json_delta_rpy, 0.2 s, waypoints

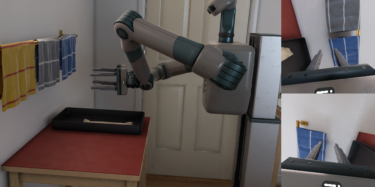R 687 -230 238, 100 4 2, 2 0 -100, 55. L 656 -75 238, 100 3 -5, 5 0 100, 52. Base. Camera 275 1408 539, 10 -97 -23, -99 -11 3

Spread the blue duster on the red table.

{"right": {"position": {"x": 10.5, "y": -1.9, "z": 8.8}, "rotation": {"roll": 0.4, "pitch": -8.8, "yaw": -1.3}}, "left": {"position": {"x": 27.0, "y": -3.9, "z": 9.5}, "rotation": {"roll": 0.3, "pitch": -10.7, "yaw": -2.7}, "grip": 0.43}, "base": {"forward": 0.0, "left": -0.1, "turn_left": 0.0}}
